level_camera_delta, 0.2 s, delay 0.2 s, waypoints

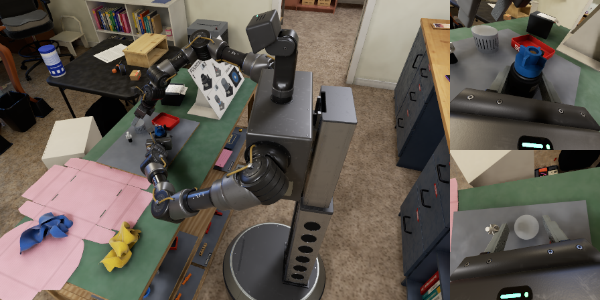R -469 880 1162, -59 79 14, 24 1 97, 70. L -349 929 1075, -12 33 93, 99 0 13, 58. Base. Camera 968, -3 69 72, 100 4 0

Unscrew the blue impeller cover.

R547474471487519471493 L500504500499499499488 B500500499
